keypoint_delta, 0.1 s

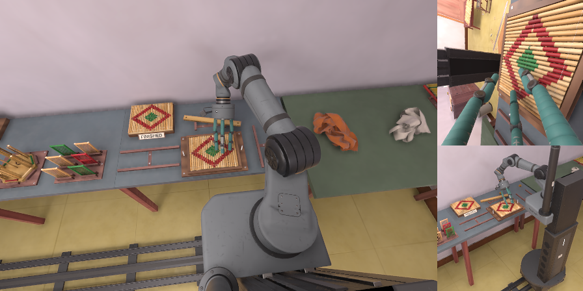R 20 801 431, 0 68 -73, -82 41 39, 55. Base. Head -6 61. Camera 862, 0 87 49, 100 0 0

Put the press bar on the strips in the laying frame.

R495494501
